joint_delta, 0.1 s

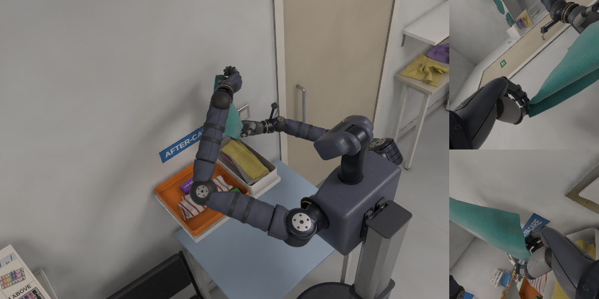R joints 49 23 -44 77 136 -36 17, 619 26 521, -29 92 24, 95 31 -1, 38, tips 15 20 125, 21 73 125, 4 74 125, -13 74 122, -27 76 110. L joints 108 33 -65 87 88 -48 -82, 640 39 815, 97 -21 -10, 22 95 21, 2, tips 15 -42 121, 21 -58 124, 4 -60 125, -13 -56 122, -28 -58 109. Torso joints 876. Base. Camera -460 776 1763, 60 -37 -71, -63 -77 -13

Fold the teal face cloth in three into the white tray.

R507506488503515507494499t500500500i500501500m500501500r500501500l500501500 L501499500499501499499498t501498499i500502499m500501500r500500500l500500500 T499 B500500500
